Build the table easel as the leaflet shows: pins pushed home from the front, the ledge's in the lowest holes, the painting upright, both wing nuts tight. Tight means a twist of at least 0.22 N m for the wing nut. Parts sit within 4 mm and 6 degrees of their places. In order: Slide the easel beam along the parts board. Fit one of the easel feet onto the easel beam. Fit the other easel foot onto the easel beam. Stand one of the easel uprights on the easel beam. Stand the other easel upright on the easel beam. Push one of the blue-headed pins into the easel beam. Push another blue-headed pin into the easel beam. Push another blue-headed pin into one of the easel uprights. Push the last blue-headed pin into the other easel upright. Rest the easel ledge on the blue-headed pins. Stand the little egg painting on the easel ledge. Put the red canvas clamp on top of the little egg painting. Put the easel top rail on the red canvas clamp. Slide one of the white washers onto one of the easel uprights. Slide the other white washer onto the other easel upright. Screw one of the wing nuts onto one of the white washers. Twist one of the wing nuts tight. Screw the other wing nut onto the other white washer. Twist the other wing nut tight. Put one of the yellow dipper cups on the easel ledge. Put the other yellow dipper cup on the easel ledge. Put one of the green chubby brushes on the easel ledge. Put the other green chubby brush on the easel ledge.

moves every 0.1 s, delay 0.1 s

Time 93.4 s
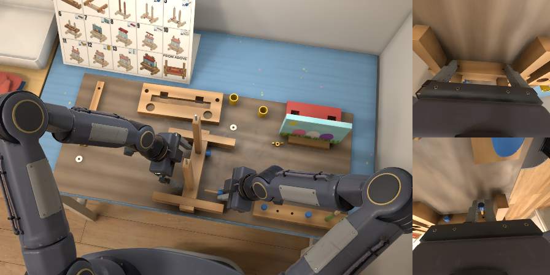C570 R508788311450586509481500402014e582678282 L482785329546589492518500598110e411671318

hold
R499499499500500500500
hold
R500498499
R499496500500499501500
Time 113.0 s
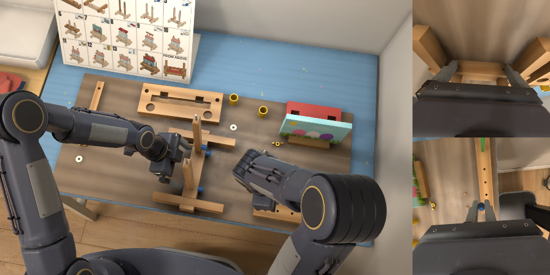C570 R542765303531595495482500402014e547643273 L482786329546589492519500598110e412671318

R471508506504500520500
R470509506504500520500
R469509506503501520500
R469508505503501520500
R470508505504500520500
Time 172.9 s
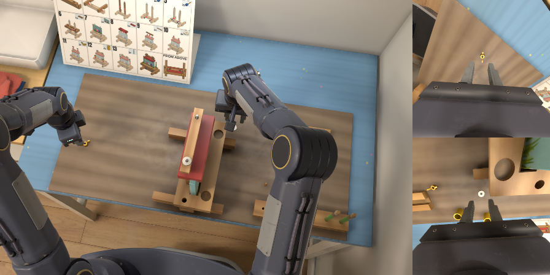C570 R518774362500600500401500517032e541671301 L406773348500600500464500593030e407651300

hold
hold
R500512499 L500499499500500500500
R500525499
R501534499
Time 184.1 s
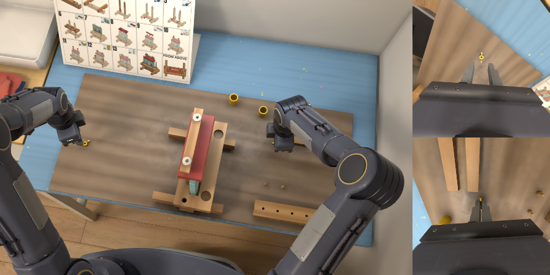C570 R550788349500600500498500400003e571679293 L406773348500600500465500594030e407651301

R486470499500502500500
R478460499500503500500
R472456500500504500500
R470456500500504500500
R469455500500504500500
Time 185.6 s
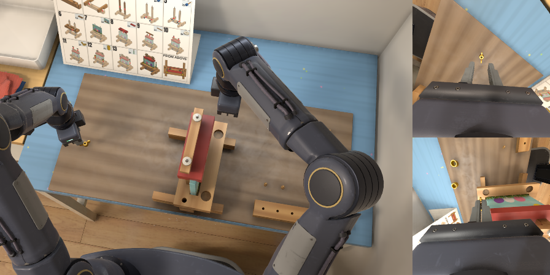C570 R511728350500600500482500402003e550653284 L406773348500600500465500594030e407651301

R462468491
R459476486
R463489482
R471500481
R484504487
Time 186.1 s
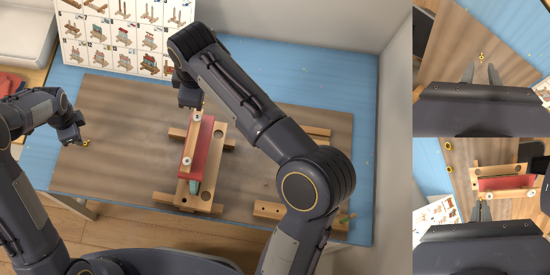C570 R491713346500600500481500402003e539649284 L406773348500600500465500594030e407651301

R495501495
hold
hold
R512499496
R522499494
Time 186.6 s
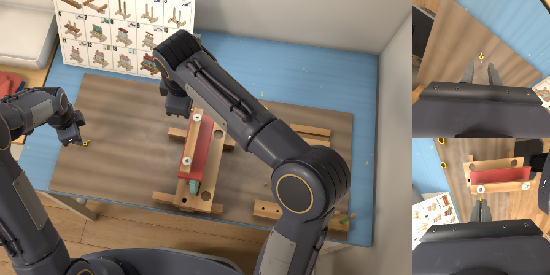C570 R487714342500600500481500402003e538648283 L406773348500600500465500594030e407651301

R519499495
hold
R501500499
hold
R501504499
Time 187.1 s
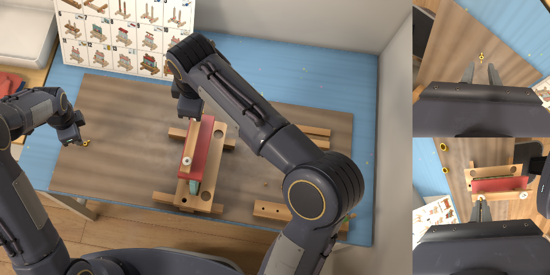C570 R493714341500600500481500402003e542647281 L406773348500600500465500594030e407651301

R501508499e503505505
R501509499
R501507499500504500500
R500504498500522500500
R501502498500542500500
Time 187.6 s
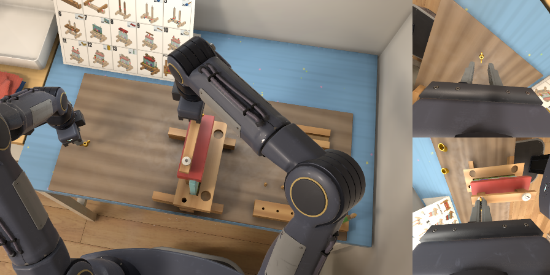C570 R493718341500600500477500403003e543648282 L406773348500600500465500594030e407651301

R501502499500554500500
R501502499500556500500
R501502499500557500500
R501502499500557500500
R501502499500556500500
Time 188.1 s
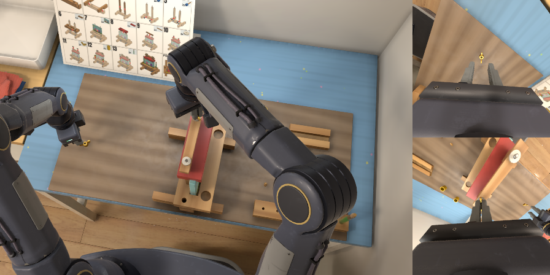C570 R493718341500600500407500462003e538645279 L406773348500600500465500594030e407651301

R501502499500556500500
R501502499500556500500
R501501499500556500500
R501501498501556500500
R501501498501557500500e491496496
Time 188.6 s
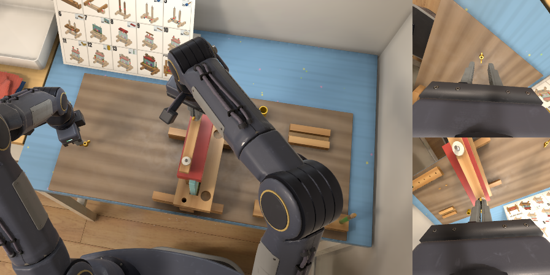C570 R493718342500600500417500556003e532642276 L406773348500600500465500594030e407651301

R501501499500556500500
R502501499500557500500 L501499499
R501501498500556500500
R501501498500557499500
R501501499500557499500
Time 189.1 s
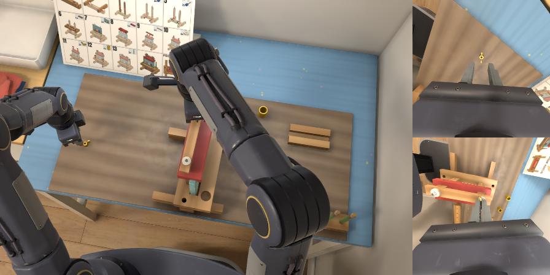C570 R493718341499600500502500600003e527640273 L406773348500600500465500594030e407651301

R501501499500553499500
R501501498500533500500
R501501498500515500500
hold
hold
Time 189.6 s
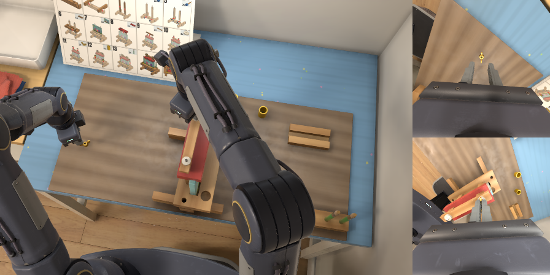C570 R493718341500600500559500581003e522639271 L406773348500600500465500594030e407651301

R502501499500500499538
hold
hold
R502501498500500500500
hold
hold
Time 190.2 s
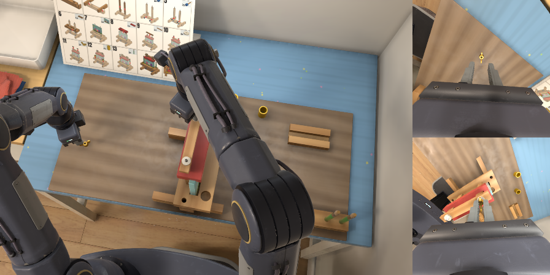C570 R493718341500600500559500581017e522639271 L406773348500600500465500594030e407651301

hold
R500499499
R500499499500497500500
R501499499500479500500
R501499499500459500500
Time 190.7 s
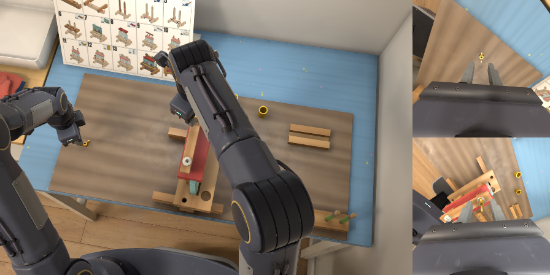C570 R493718341500600500558500582041e522639271 L406773348500600500465500594030e407651301

R501499499500448500500
R501499499500444500500
R501499499500445500500
R500499498500444500500
R500499498500444500500
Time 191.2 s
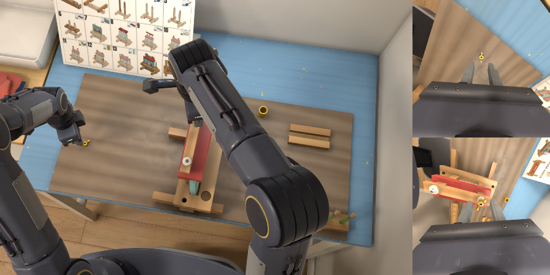C570 R493718341500600500475500597041e527640273 L406773348500600500465500594030e407651301

R500499499500444500500e515506508
R501499499500444500500
R501499499500445500500
R501500498500445500500
R501500499500445500500
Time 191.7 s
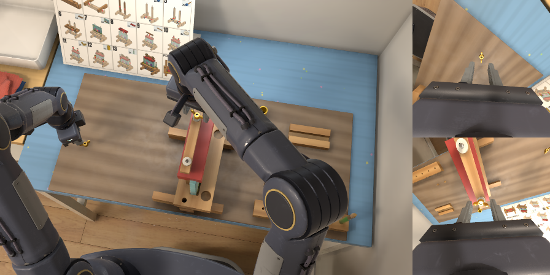C570 R493718341500600500405500530041e534643276 L406773348500600500465500594030e407651301

R501499499500445500500
R500499499500444500500
R500499498500445500500
R501499499500445500500
R501499499500444500500
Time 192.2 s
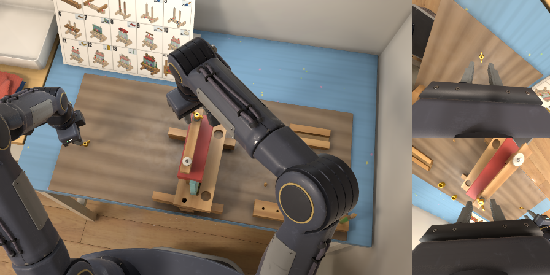C570 R493718341500600500422500437041e539645279 L406773348500600500465500594030e407651301

R501499499500445500500
R500499498500445500500
R500499499500445500500e510510509
R501500499501445500500
R501500499501444500500
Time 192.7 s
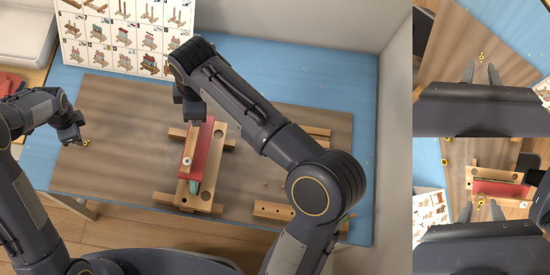C570 R493717341500600500511500401041e544649283 L406773348500600500465500594030e407651301

R501499498500443500500
R500499498500444500500
R500499499500445500500
R501500499500444500500e508513509
R501499499501445500500
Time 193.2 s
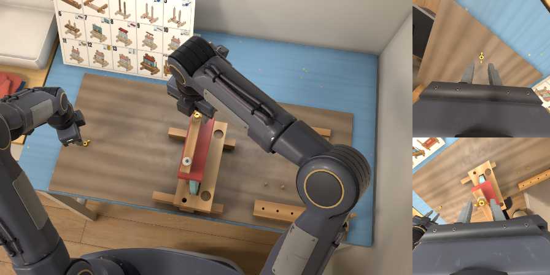C570 R493718341500600500590500456041e548654286 L406773348500600500465500594030e407651301

R501500499501450500500
R500499498500467500500
hold
R500499499
hold
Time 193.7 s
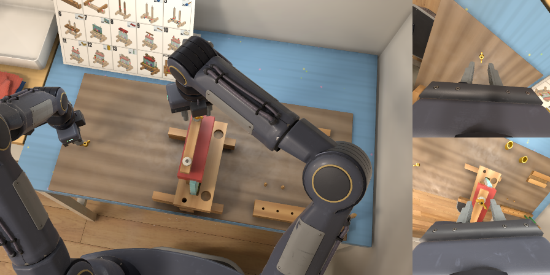C570 R493717341500600500597500523041e551658289 L406773348500600500465500594030e407651301

R501499499500500500460
hold
hold
R501500499
hold
hold
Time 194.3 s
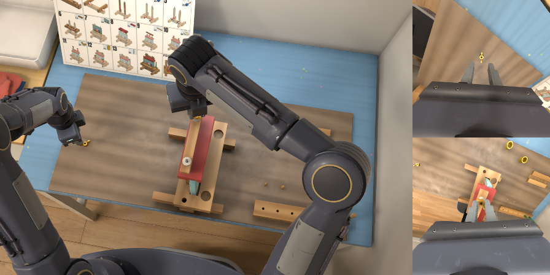C570 R493717341500600500597500523015e551658289 L406773348500600500465500594030e407651301

R501500499500503500500
R501500499500521500500
R501500498500541500500
R500500498500551500500
R500500499500554499500e493493496
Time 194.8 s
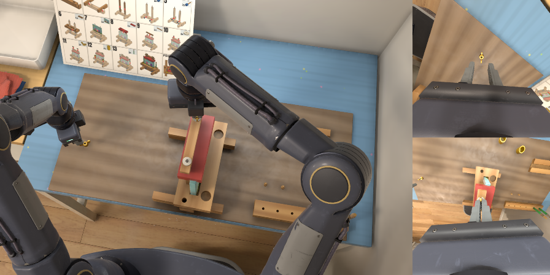C570 R493717341500600500600500494003e550656288 L406773348500600500465500594030e407651301

R500500499500554499500
R501500499500555500500
R501500499501555500500
R501500499501554499500
R501500499500554499500
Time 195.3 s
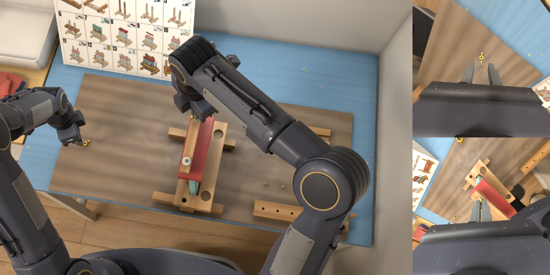C570 R493717341499600500551500414003e546651284 L406773348500600500465500594030e407651301

R501500499500554499500
R501500499500554499500
R501500498500554499500
R502500499500555499500e492495496
R501500499500554499500
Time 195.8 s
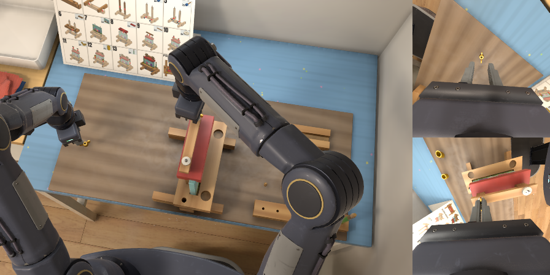C570 R493717341499600500457500410003e541647280 L406773348500600500465500594030e407651301

R501500499500555499500
R501500498500554500500
R501500499500554500500
R501500499499555500500
R501501499500554500500
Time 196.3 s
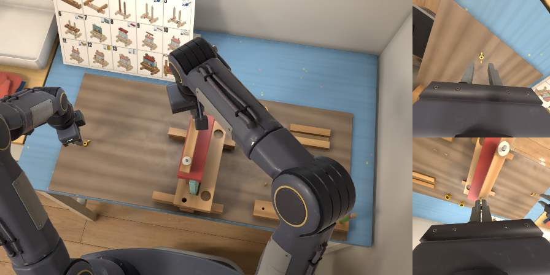C570 R493717341500600500401500485003e536644277 L406773348500600500465500594030e407651301

R501501499500555500500
R501501499500555500500
R500501499500554500500
R501501499500554500500
R501501499500555500500e491498497
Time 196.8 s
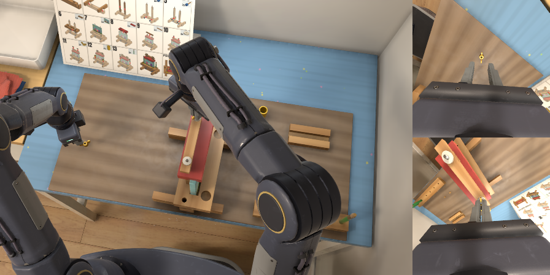C570 R493717341500600500431500573003e530641275 L406773348500600500465500594030e407651301

R501501499500555500500
R501501499500554499500
R501501498500554499500
R501501498501550499500
R501501498501532499500
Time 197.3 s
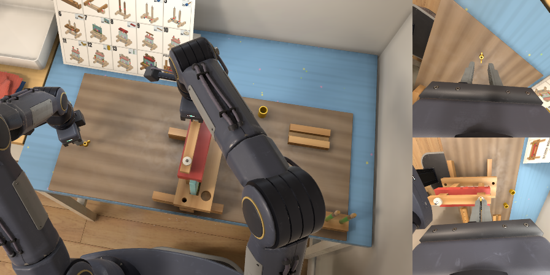C570 R493718341499600500523501597003e525640272 L406773348500600500465500594030e407651301

R501501499500512500500
hold
hold
hold
R501501498500499499538
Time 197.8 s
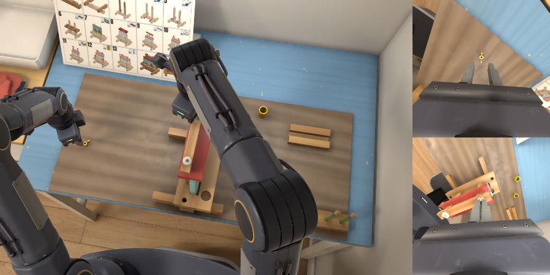C570 R493718342500600500550500587003e523639271 L406773348500600500465500594030e407651301

hold
hold
hold
hold
hold
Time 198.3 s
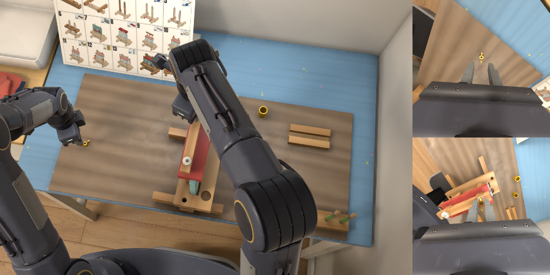C570 R493718341500600500550500587021e523639271 L406773348500600500465500594030e407651301

hold
hold
R500499499500497501500
R500499499500479501500
R501499499500459500500
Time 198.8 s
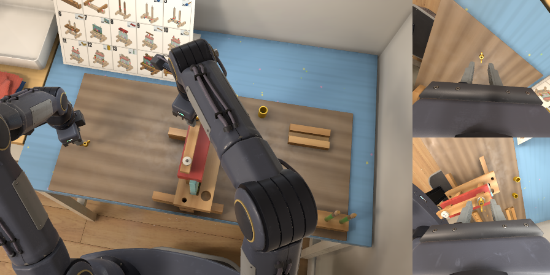C570 R493718341500600500545500589041e523639271 L406773348500600500465500594030e407651301

R501499499500447500500
R501499499500445500500
R501499498500445500500
R501500498500444500500
R501500499500444500500
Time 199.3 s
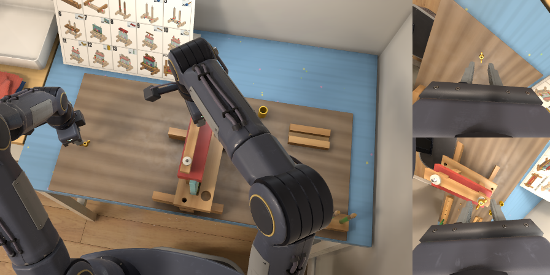C570 R493718341500600500454500589041e528641274 L406773348500600500465500594030e407651301

R501500499500445500500e514507508
R500499499500444500500 Le504501502
R501499498500445500500
R500499499500445500500
R500500499499445500500
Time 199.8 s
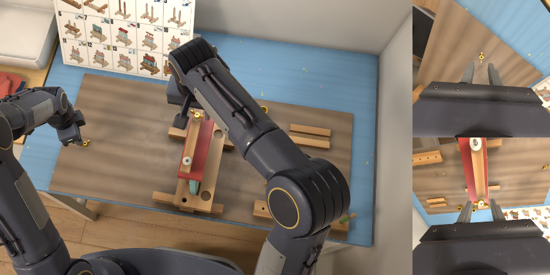C570 R493718341500600500400500510041e535643277 L406773348500600500465500594030e408651301

R501500499499445500500
R501500499500445500500
R501499498500444500500
R500499498500444500500
R501500499500444500500
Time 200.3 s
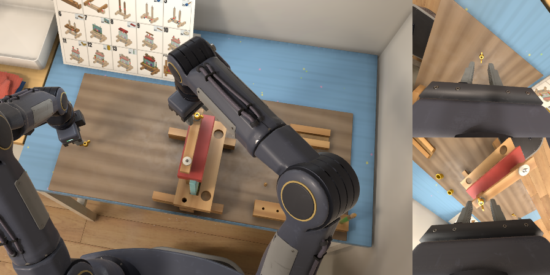C570 R493718341501600500437500422041e539646280 L406773348500600500465500594030e408651301

R501500499500444500500
R501499499500444501500
R500499498500445501500e511510508
R500500499500445500500
R500500499500445500500
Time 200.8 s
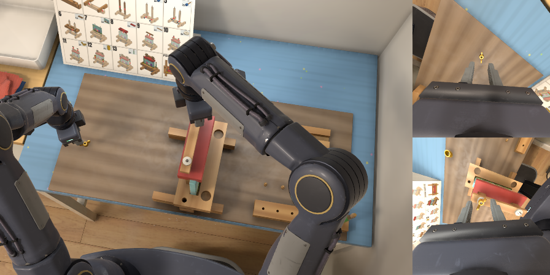C570 R493718341500600500532500405041e545650283 L406773348500600500465500594030e408651301

R501499499500445500500
R501499498500445500500
R501500498501444500500
R501500499501445500500e510512509
R500499499500445500500
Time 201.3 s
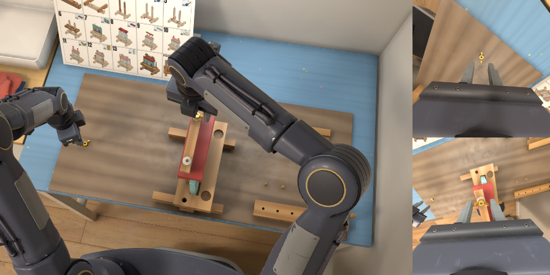C570 R493718341500600500597500474041e549654286 L406773348500600500465500594030e408651301

R500499499500447500500
R500499499500466500500
hold
hold
hold
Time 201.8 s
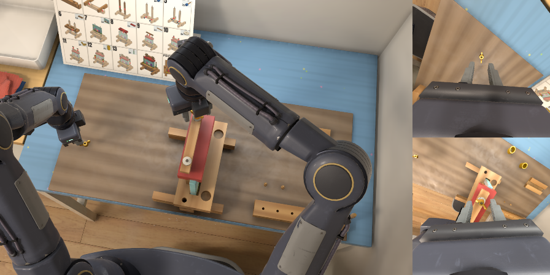C570 R493718341500600500594499534041e552659289 L406773348500600500465500594030e408651301

R501500499500500500460
hold
R501499499500499500500
R501499499
hold
hold
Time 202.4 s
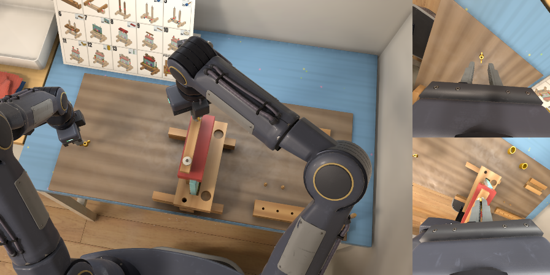C570 R493718342500600500594500535003e552659290 L406773348500600500465500594030e408651301

hold
hold
R501499499500512500500
R501499499500533500500
R501500499500548500500
R500500499501554500500
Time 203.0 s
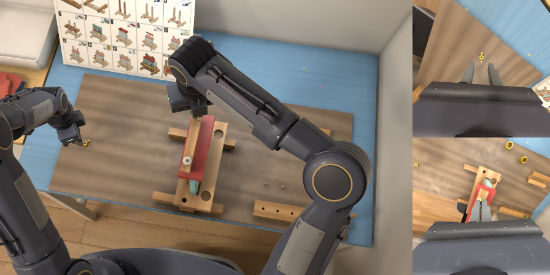C570 R493718342500600500599500514003e551657289 L406773348500600500465500594030e408651301

R500500499501555500500
R501500499501556500500e493492494
R501500499501556499500
R501500499500556499500
R501500499501556499500
